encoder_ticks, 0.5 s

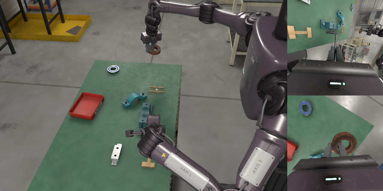R joints 72 55 -66 39 -78 -17 -53, 566 -579 216, 13 -11 -99, -84 -54 -5, 22. L joints 25 39 -31 103 -68 0 123, 463 35 240, 9 -81 -58, 2 -58 81, 6. Torso joints 911. Base. Camera 352 802 1076, 14 -74 -66, -99 -15 -4
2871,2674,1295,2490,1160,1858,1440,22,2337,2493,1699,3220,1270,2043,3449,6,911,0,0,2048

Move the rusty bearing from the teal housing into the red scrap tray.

2873,2673,1294,2486,1159,1858,1437,0,2337,2492,1698,3222,1270,2040,3451,0,911,-2,-12,2069
